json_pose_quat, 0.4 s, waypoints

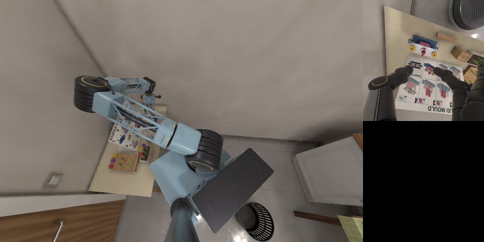R 721 17 274, 8 18 -98, -90 44 1, 50, tips 0 -38 175, 30 124 157, 0 35 178, -30 124 157. Base. Camera -5 165 1184, 41 -29 -86, -58 -82 0
{"arm": {"position": [0.721, 0.017, 0.274], "rotation": [0.084, -0.525, 0.845, 0.057], "gripper": 0.050, "thumb": [0.000, -0.038, 0.175], "index": [0.030, 0.124, 0.157], "middle": [0.000, 0.035, 0.178], "ring": [-0.030, 0.124, 0.157]}, "base": [0.000, 0.000, 0.000]}

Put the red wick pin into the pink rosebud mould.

{"done": true}
